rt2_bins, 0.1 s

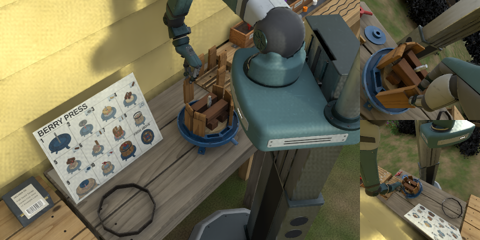R 220 -390 204, 18 13 -97, -64 77 -2, 0, tips 16 37 125, 16 57 126, 7 44 70. Base. Camera 352 708 1153, -6 -68 -73, -100 9 -1

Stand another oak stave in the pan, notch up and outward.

0 125 132 126 130 126 130 255 128 128 128 128 128 128 128 128 127 128 128 128
